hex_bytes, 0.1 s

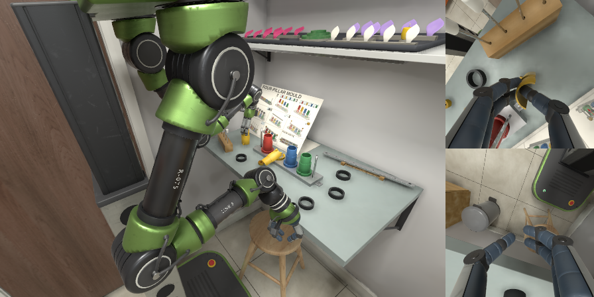R 157 623 450, 10 99 3, -86 7 51, 13, tips 0 -16 146, 12 14 147, -12 14 147. L 82 544 1056, -26 95 -16, 31 24 92, 0, tips 0 7 145, 12 -5 146, -12 -6 147. Base. Camera 1484, -4 52 85, 100 8 0

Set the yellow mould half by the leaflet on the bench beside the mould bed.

800800800800800800E658008008008008008008008008007FC805815800800800FFF800800800800800800800800800800800800
